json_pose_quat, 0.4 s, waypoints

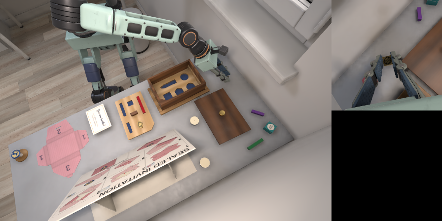R 386 618 60, 15 60 -79, 97 -25 0, 23. Base. Camera 810 380 748, -39 -5 -92, 10 99 -9
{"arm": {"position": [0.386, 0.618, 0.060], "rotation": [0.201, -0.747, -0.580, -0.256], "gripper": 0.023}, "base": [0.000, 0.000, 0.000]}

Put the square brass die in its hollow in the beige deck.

{"arm": {"position": [0.392, 0.561, 0.123], "rotation": [0.211, -0.726, -0.609, -0.240], "gripper": 0.014}}
